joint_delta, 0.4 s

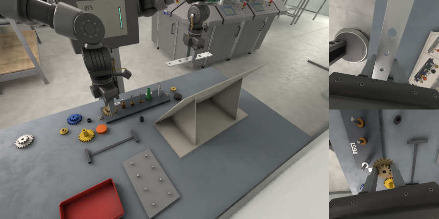R joints 115 16 -118 99 -65 20 -106, 532 -140 945, 0 0 -100, 99 13 0, 33. L joints 129 48 -122 127 -74 20 74, 428 327 997, 0 0 -100, 100 0 0, 39. Torso joints 681. Base. Camera 1010 -214 1401, -57 40 -71, 52 85 6

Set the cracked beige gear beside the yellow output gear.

R495588440452505498403490 L501500500500500501500490 B500500500
